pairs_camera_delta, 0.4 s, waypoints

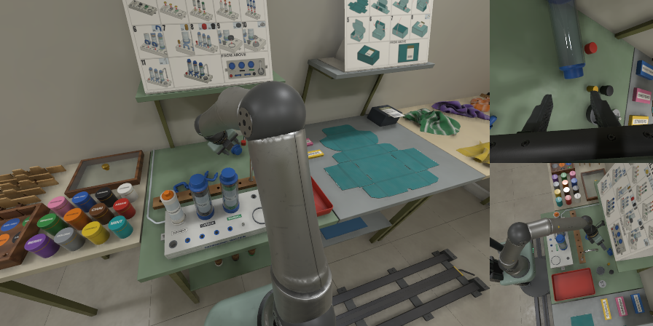R -56 -68 806, 30 24 92, 69 -72 -4, 54. Base. Camera 604, 0 -73 -69

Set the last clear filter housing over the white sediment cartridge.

position x=+21 y=+8 z=+83 rotation rx=+0.7 ry=-1.8 rz=-5.4 | base forward=+0 left=+0 turn_left=+0.0
